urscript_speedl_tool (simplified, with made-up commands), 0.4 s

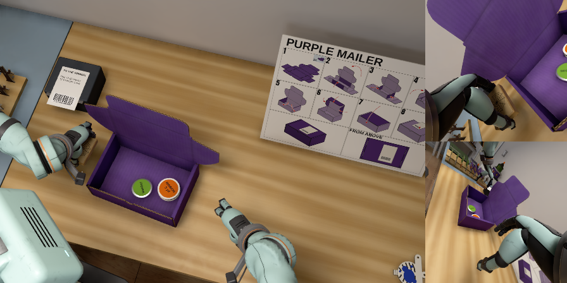R 24 1170 303, -7 99 12, -49 -14 86, 65, tips 13 0 104, 18 78 105, 3 78 105. L -319 1226 509, -8 100 4, -38 0 -92, 66, tips 13 0 105, 18 -79 107, 4 -78 105. Base. Camera 1346, -1 92 39, 100 1 0

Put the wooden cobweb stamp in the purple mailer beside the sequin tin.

right: speedl(in_tool([-0.001, -0.002, 0.000, 0.00, 0.00, 0.00]), a=5)
right: rq_move(47)
right: set_thumb([0.000, 0.000, 0.000])
right: set_index([0.000, 0.000, 0.000])
right: set_middle([0.000, 0.000, 0.000])
left: speedl(in_tool([0.193, -0.010, 0.046, -0.01, -0.01, -0.01]), a=5)
left: rq_move(94)
left: set_thumb([0.000, 0.000, 0.000])
left: set_index([0.000, 0.000, 0.000])
left: set_middle([0.000, 0.000, 0.000])
set_base([0.000, 0.000, 0.000])
